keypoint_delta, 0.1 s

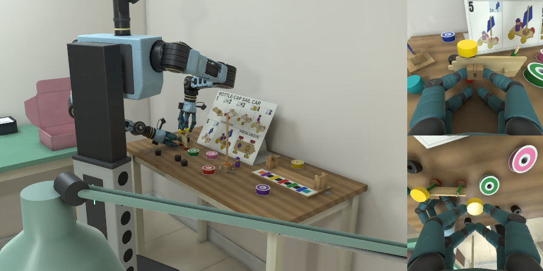R -91 592 1978, -17 98 -10, 43 -2 -90, 24, tips 18 -20 131, 19 20 131, -19 6 127, -19 -6 127. L -142 691 2069, 84 43 35, 38 0 -92, 22, tips 19 19 131, 19 -19 131, -19 -11 128, -19 12 128. Base. Camera 719, 0 30 95, 100 0 0

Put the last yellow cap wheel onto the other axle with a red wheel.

R489504534506499498481500521t500509497i500485495m500498499r500502499 L500500500494500514505500486t500496499i500508498m500500500r500500501 B500500500
